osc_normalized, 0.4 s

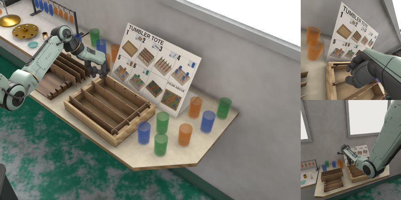R 529 -377 133, -5 -2 -100, 4 -100 2, 13, tips 20 40 149, 31 72 150, 8 72 150, -13 49 80. Base. Camera -646 -470 1160, 69 -9 -72, -10 -99 3

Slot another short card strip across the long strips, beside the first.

[0.476, 0.319, -0.001, 0.018, -0.031, 0.464, 0.77, 0.000, 0.000, 0.000, 0.000, 0.000, 0.000, 0.000, 0.000, 0.000, 0.000, 0.000, 0.000, 0.000, 0.000, 0.000]
